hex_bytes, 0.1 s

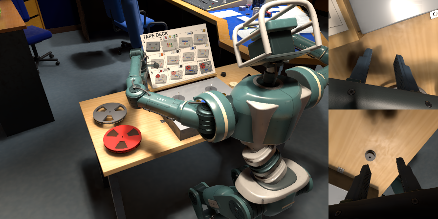R 588 662 1246, 0 100 0, 94 0 -34, 44. L -114 721 1168, 14 99 -1, -10 0 -100, 38. Base. Camera 838, -1 59 81, 100 2 0

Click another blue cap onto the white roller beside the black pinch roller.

8008008008008008009967717978A481281A78EA81800800800
